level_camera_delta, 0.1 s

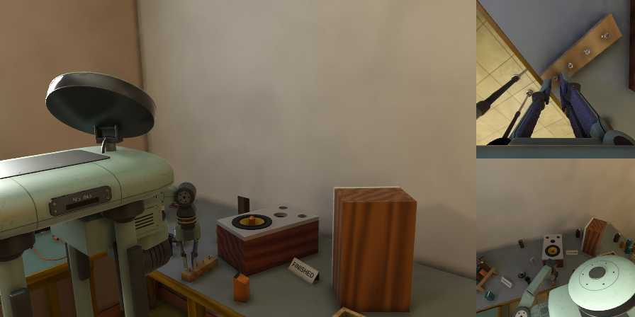R -187 636 1278, 0 100 0, 98 0 22, 16. Base. Camera 701, -1 21 98, 100 3 0

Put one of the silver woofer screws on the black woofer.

R500510499500500500500 B500500500
